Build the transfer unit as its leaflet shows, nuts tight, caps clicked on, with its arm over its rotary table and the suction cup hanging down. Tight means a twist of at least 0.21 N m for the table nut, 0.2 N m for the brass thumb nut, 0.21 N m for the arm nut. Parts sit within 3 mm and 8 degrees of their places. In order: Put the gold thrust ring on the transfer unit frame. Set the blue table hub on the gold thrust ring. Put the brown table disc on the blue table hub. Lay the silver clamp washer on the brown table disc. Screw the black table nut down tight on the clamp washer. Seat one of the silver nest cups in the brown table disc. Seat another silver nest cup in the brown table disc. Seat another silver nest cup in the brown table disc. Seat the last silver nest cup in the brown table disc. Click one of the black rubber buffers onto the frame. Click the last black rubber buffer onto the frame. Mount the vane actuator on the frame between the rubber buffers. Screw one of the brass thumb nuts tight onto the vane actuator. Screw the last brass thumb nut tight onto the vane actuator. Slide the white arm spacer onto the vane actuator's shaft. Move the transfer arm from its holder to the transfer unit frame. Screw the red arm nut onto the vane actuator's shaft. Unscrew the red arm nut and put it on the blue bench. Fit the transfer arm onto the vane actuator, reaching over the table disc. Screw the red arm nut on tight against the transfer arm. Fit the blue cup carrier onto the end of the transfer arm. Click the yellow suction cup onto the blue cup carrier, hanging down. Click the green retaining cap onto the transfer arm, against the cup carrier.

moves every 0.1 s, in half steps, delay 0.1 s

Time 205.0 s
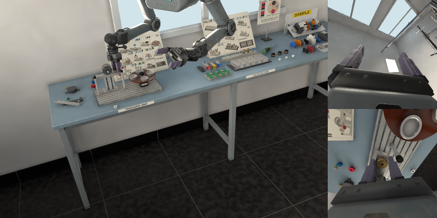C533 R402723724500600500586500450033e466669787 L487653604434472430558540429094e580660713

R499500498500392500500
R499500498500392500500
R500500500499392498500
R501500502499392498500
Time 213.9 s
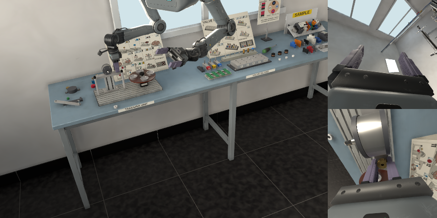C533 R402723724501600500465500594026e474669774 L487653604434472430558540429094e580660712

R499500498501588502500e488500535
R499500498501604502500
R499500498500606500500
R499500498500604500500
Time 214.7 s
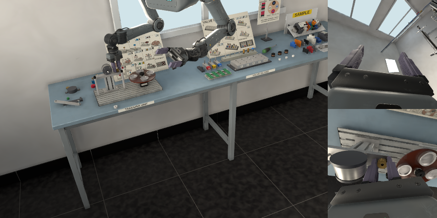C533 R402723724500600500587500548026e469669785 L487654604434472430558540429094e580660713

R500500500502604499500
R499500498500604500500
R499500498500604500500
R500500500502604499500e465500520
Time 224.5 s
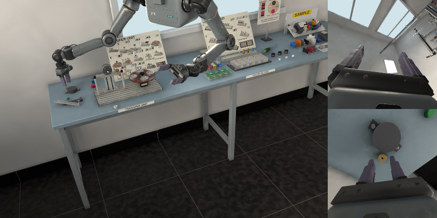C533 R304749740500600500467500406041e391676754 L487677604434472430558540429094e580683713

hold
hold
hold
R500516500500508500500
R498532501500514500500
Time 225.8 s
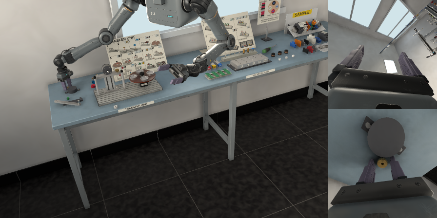C533 R304758740500600500459500409041e388672753 L487677604434472430558540429094e580683713

hold
R500502500
hold
hold
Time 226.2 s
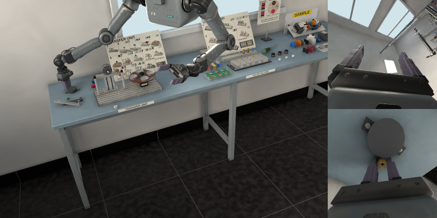C533 R304758740500600500459500409026e388672753 L487677604434472430558540429094e580683713

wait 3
R500480500
R500458500
R495446503500498500500
R487440509500496500500
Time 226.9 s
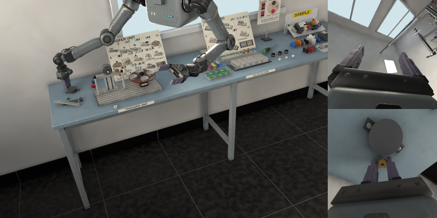C533 R304752740500600500459500409026e390675753 L487677604434472430558540429094e580683713

R476430514498494501500
R470424520498492501500
R467420523499490503500
R467422523499490503500
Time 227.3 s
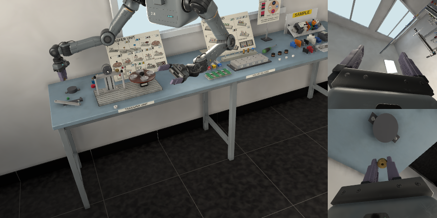C533 R298737744499600500464499407026e388673756 L487677604434472430558540429094e580683713

R474436520499494503500
R482454513501496502500
R491474509
R496486504500498500500
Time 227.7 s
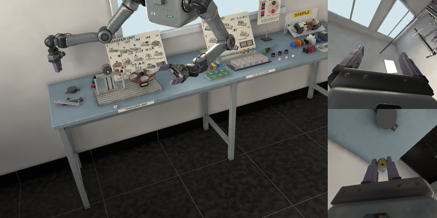C533 R293724748497600500468499405026e385670758 L487677604434472430558540429094e580683713

R498494501
hold
hold
hold
R500490500e501490502 L500490500e500490500
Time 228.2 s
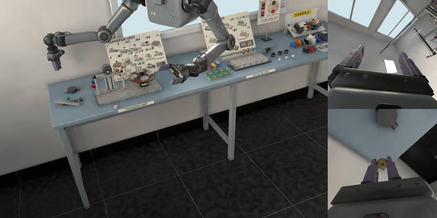C533 R293723748497600499469498405026e385670758 L487677604434472430558540429094e580683713

R500472500e501474502 L500472500e500474500
R498458501e500462500 L500458500e502462499
R500454500e500460500 L500454500e502460499
R500458500e500460500 L500458500e500460500
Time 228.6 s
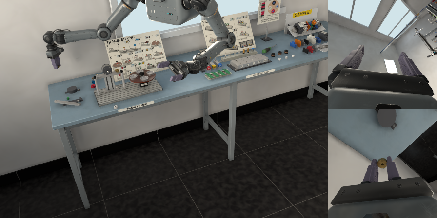C533 R293716748497600499469498405026e385663758 L487670604434472430558540429094e580676712

R500468500e500460500 L500468500e498460501
R500484500e500476500 Le498476501
hold
L500500500
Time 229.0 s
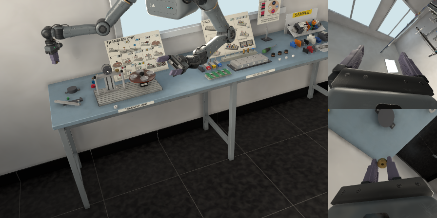C533 R293711748497600499469498405026e385658758 L487665604434472430558540429094e580671713

hold
hold
B499501500
B498505500
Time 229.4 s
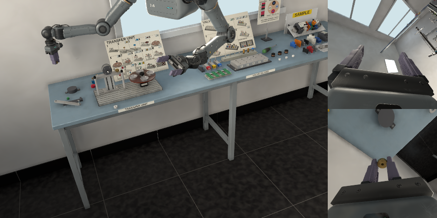C533 R293711748497600499469498405026e385658758 L487664604434472430558540429094e580671713

B496515500
B494526500
B491537500
B488546500
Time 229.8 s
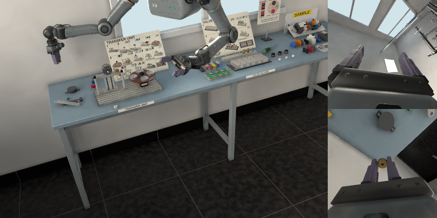C533 R300711745497600499469498405026e394658753 L494664601434472430558540429094e590671708

B486553500
B485558500
B484562500
B483563500
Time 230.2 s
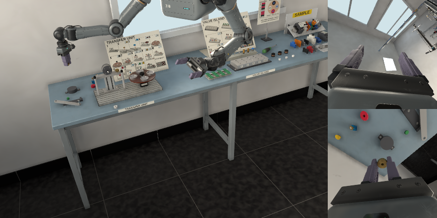C533 R323711734497600499469498405026e418658742 L517664590434472430558540429094e613671697

B484562500
B485558500
B486553500
B488546500
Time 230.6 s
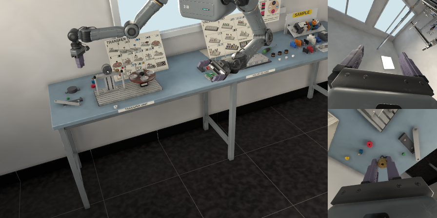C533 R348711722497600499469498405026e442658731 L542664578434472430558540429094e638671686

B490538500
B493528500
B496517500
hold
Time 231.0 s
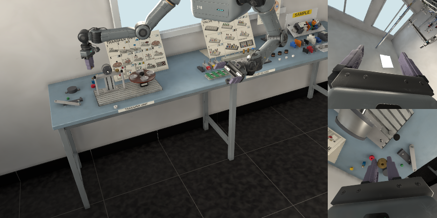C533 R363711716497600499469498405026e455658725 L557664572434472430558540429094e650671680

hold
hold
hold
hold
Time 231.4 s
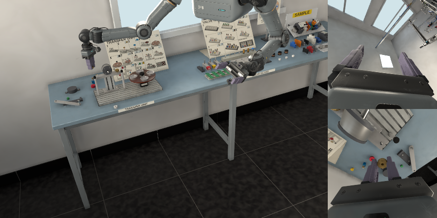C533 R363711716497600499469498405026e454658726 L557664572434472430558540429094e650671680

hold
hold
R525510488501494497500
R548522476502488495500
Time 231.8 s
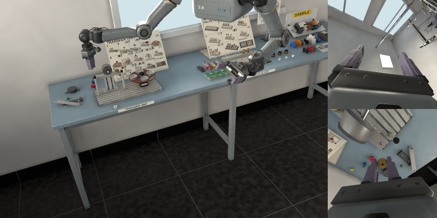C533 R365711715498600500471499404026e456659725 L557664572434472430558540429094e650671680

R544532480500490496500
R521532492501496497500
R504522500
R500512500
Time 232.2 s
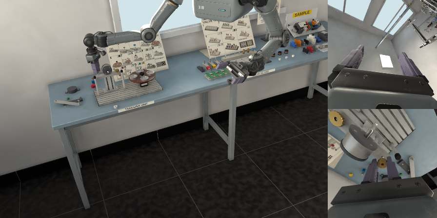C533 R371718712500600500475500403026e461664725 L557664572434472430558540429094e650671680

R500506500
hold
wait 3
R499500498
R497500499
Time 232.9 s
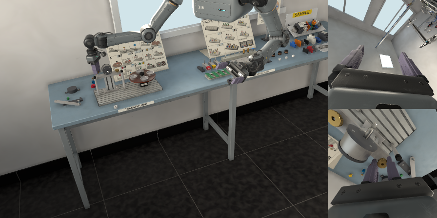C533 R371719712500600500475500403026e461663725 L557664572434472430558540429094e650671680

hold
hold
hold
R500502500
R500506500
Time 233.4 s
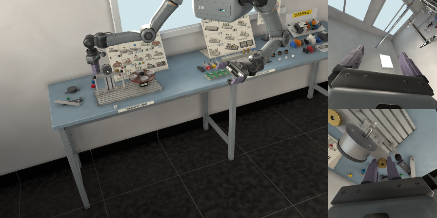C533 R370719712500600500475500403026e460663725 L557664572434472430558540429094e650671680

R503510501
R502512499498498501500
R500512500
R500510500500500500500
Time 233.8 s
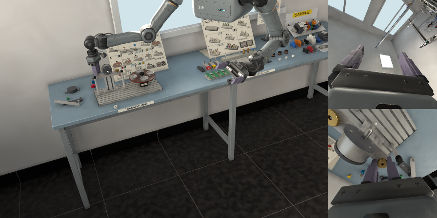C533 R371721712500600500476500403026e461664724 L557664572434472430558540429094e650671680

R500506500
hold
hold
R498504501500544500500
R498504501500588500500
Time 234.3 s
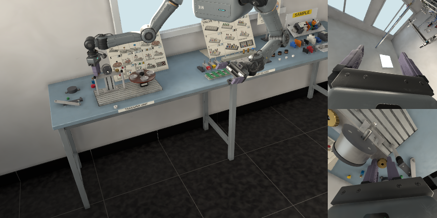C533 R371722712500600500471500404026e461663724 L557664572434472430558540429094e650671680

R498504501500602500500
R498504501500604500500
R498504501500606500500
R498504501500606500500
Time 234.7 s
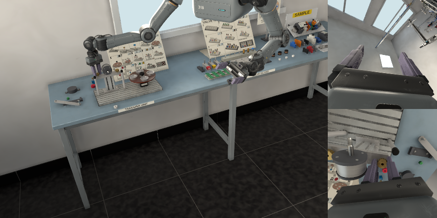C533 R371722712500600500413500451026e459661721 L557664572434472430558540429094e650671680

R499504503500604500500
R499504503500604500500
R499504503500606500500
R499504503500606500500
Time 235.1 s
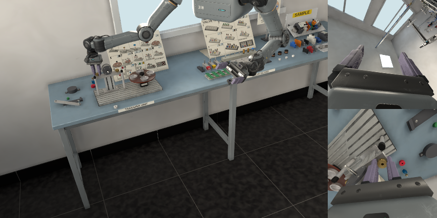C533 R371722712500600499404500527026e455657717 L557664571434472430558540429094e650671680

R501504502500604500500
R501504502500604500500e480468479
R501504502500606500500
R501504502500606500500
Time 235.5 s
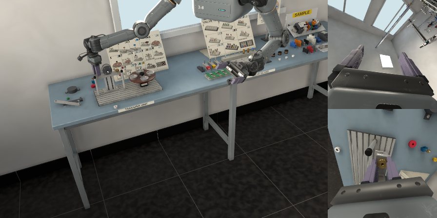C533 R371722712500600499451500587026e451649712 L557664572434472430558540429094e650671680

R501504502499604498500e480468487
R501504502499604498500
R501504502500604500500
R500504500502596499510
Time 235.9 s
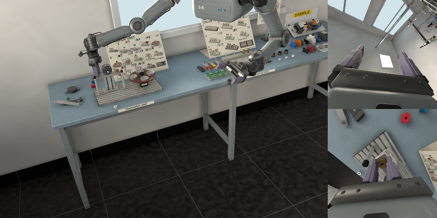C533 R371722712500600499528501596026e447643709 L557664572434472430558540429094e650671680

R500504500502560499507
R500504500500522500500
hold
R501500502500492500500
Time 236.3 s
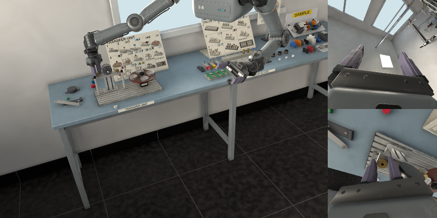C533 R371722712500600500560500580033e445640709 L557664572434472430558540429094e650671680

R500498500500454500500e510516502
R500500500500414500500
R502502499500396500500
R500500500498394501500
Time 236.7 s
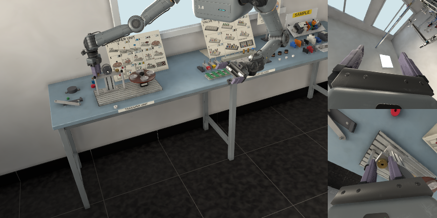C533 R371722712500600500520500598033e448644710 L557664572434472430558540429094e650671680

R500500500498394501500e521536514
R500502500500392500500
R500502500500392500500
R498500501498394501500
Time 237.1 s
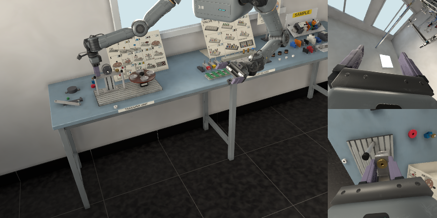C533 R371722712500600500442500582033e452652713 L557664572434472430558540429094e650671680

R498500501498394501500
R500500500500394500500
R500500500500394500500
R500500500498394501500
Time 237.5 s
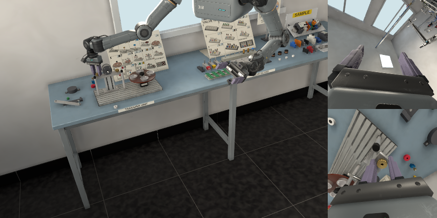C533 R371722712500600500401500514033e456658718 L557664572434472430558540429094e650671680

R500502500498394501500
R500502500498394501500
R500500500498394501500
R500498500500394500500
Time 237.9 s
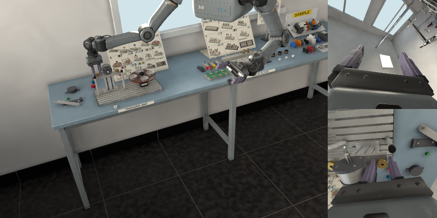C533 R371722712500600500422500437033e460662722 L557664572434472430558540429094e650671680

R500500500500394500500
R500500500500392500500
R500500500500394500500
R500500500497394499500
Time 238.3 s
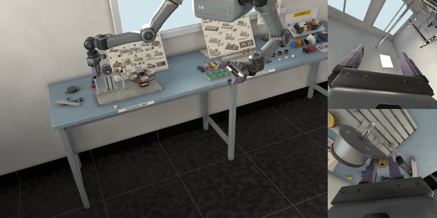C533 R371722712500600500493500400033e461663725 L557664572434472430558540429094e650671680

R498500501497394499500
R498500501500394500500
R500500500500394500500
R500500500498394501500
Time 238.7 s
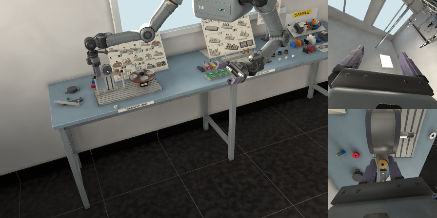C533 R371722712500600500568500427033e459662727 L557664572434472430558540429094e650671680

R500500500498394501500
R500500500500394500500
R500500500500394500500
R500498500500392500500
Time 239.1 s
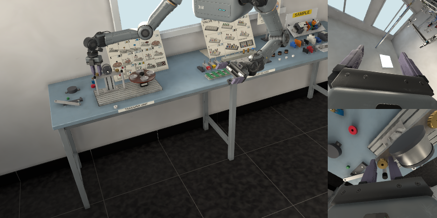C533 R371722712500600500600500499033e455658730 L557664572434472430558540429094e650671680

R500500500500392500500
R500500500499394498500
R500500500499394498500
R500498500498394501500
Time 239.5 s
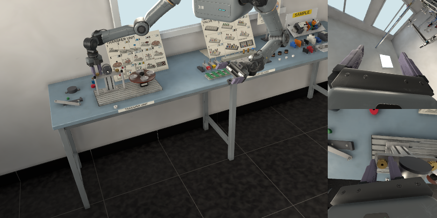C533 R371722712500600500568500573033e448651734 L557664572434472430558540429094e650671680

R500500500498394501500
R501500502500394500500
R500498500500394500500
R500500500499394498500
